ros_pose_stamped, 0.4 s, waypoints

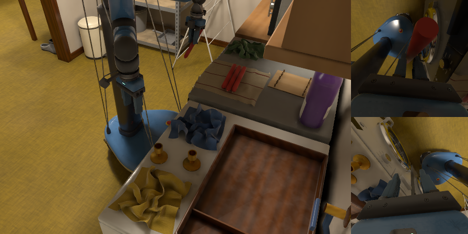R 267 -464 947, 1 -1 -100, -95 31 -1, 53. L 202 206 871, -3 -14 -99, 97 -24 0, 20. Base. Camera 757 -1108 1610, -33 66 -67, 89 45 0
right_pose: {position: {x: 0.2670, y: -0.4645, z: 0.9471}, orientation: {x: -0.587, y: 0.809, z: -0.005, w: 0.002}}
right_gripper: {position: 0.0528}
left_pose: {position: {x: 0.2019, y: 0.2062, z: 0.8710}, orientation: {x: 0.786, y: 0.614, z: -0.058, w: 0.046}}
left_gripper: {position: 0.0199}
base: {forward: 0.0000, left: 0.0000, turn_left: 0.000}

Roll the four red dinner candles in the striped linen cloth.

right_pose: {position: {x: 0.3269, y: -0.4036, z: 0.9719}, orientation: {x: -0.613, y: 0.790, z: -0.019, w: 0.026}}
right_gripper: {position: 0.0401}
left_pose: {position: {x: 0.2532, y: 0.1819, z: 0.9148}, orientation: {x: 0.752, y: 0.631, z: -0.144, w: 0.126}}
left_gripper: {position: 0.0142}
base: {forward: 0.0000, left: 0.0001, turn_left: 0.000}
